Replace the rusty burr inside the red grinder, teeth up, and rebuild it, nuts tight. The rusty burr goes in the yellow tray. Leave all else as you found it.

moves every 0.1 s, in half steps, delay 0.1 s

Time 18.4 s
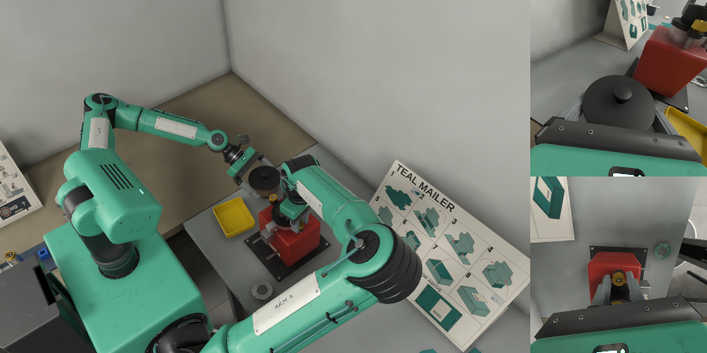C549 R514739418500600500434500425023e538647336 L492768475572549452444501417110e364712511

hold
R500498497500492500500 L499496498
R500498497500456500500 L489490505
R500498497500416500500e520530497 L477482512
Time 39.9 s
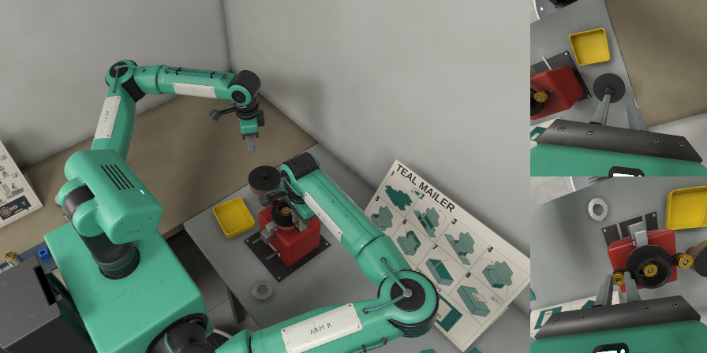C549 R514738418500600500442500581021e556683335 L481729483500600500490500600031e393685511

R499498498500396500500
R499498498500396500500e502518506
R499496498500404500500
R499490498500440500500
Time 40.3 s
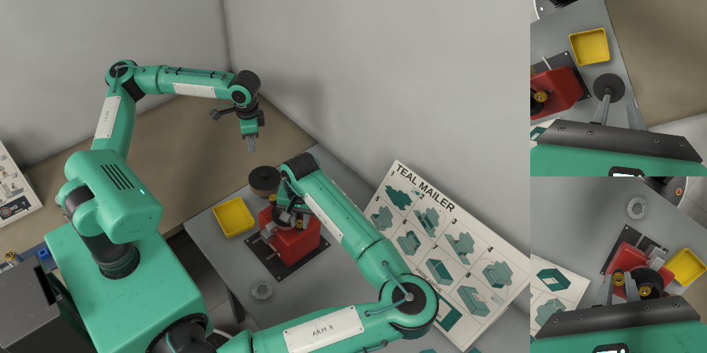C549 R514738418500600500401500516021e556687335 L481729483500600500490500600031e393685511

R499488498500478500500
R500490497
hold
hold
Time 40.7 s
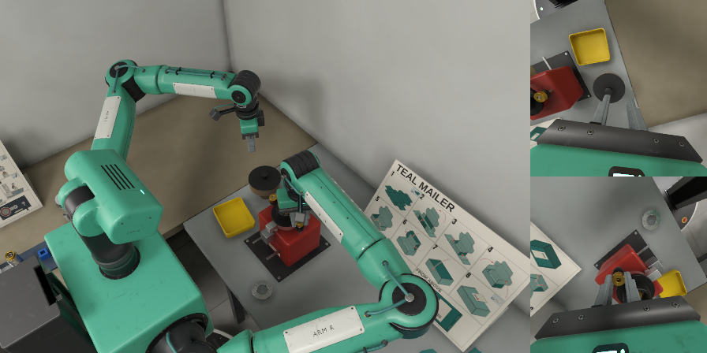C549 R514737418500600500401500489021e556688335 L481729483500600500490500600031e393685511

R498498497
R498496497 L499498496
R499488496 L502500486502504499500
R498482491 L509502471502508499500
R498482470500502500500 L518506447500512500500e538490494
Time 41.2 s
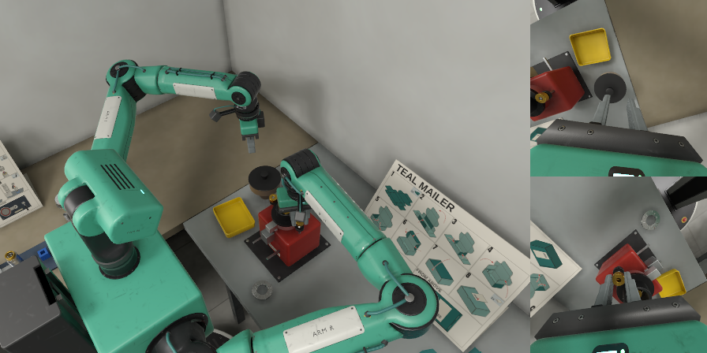C549 R514735417500600500401500489021e556687335 L481729481501600500492500600031e393685511

R496488444500506500500 L526508427500516500500e553488491
R496508424501506502500 L531508410500522500500e566492489
R495532415501506502500 L533510404500524500500e574494486
R495554422500508500500 L533512404500524500500e577492480
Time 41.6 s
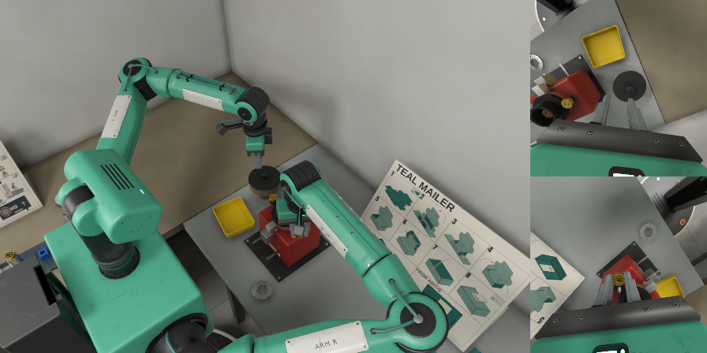C549 R513735405500600501400500492021e558687326 L487731466500600500506500600031e403683510

R494568435497508500500 L530512406500522500500e577490476
R494580448498508501500 L529512412500522500500
R495586459500508500500e506542464 L525512422500520500500
R496590471500508500500 L519510441499514498500
